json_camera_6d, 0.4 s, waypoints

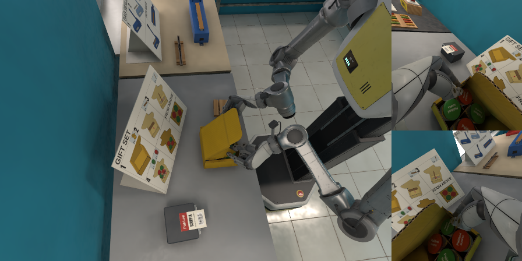R 116 -47 921, -60 76 23, -57 -62 53, 0, tips 17 41 134, 18 58 135, 7 49 68, -11 46 60. L 132 83 853, -73 -12 68, 37 -90 24, 0, tips 17 -39 135, 18 -57 136, 7 -49 67, -11 -47 60. Base. Camera 1734, 5 -46 -89
{"right": {"position": [0.116, -0.047, 0.921], "rotation": [-0.553, -0.189, -0.812, -0.574, -0.620, 0.535], "gripper": 0.000, "thumb": [0.017, 0.041, 0.134], "index": [0.018, 0.058, 0.135], "middle": [0.007, 0.049, 0.068], "ring": [-0.011, 0.046, 0.060]}, "left": {"position": [0.132, 0.083, 0.853], "rotation": [-0.578, -0.428, -0.695, 0.374, -0.896, 0.240], "gripper": 0.000, "thumb": [0.017, -0.039, 0.135], "index": [0.018, -0.057, 0.136], "middle": [0.007, -0.049, 0.067], "ring": [-0.011, -0.047, 0.060]}, "base": [0.000, 0.000, 0.000]}

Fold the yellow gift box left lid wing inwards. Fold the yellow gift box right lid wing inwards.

{"right": {"position": [0.128, -0.031, 0.954], "rotation": [-0.484, -0.213, -0.849, -0.599, -0.626, 0.499], "gripper": 0.000, "thumb": [0.019, 0.062, 0.126], "index": [0.021, 0.039, 0.127], "middle": [0.007, 0.049, 0.068], "ring": [-0.011, 0.046, 0.060]}, "left": {"position": [0.145, 0.098, 0.888], "rotation": [-0.512, -0.460, -0.726, 0.408, -0.874, 0.266], "gripper": 0.000, "thumb": [0.019, -0.060, 0.127], "index": [0.021, -0.037, 0.128], "middle": [0.007, -0.049, 0.067], "ring": [-0.011, -0.046, 0.060]}, "base": [0.000, 0.000, 0.000]}
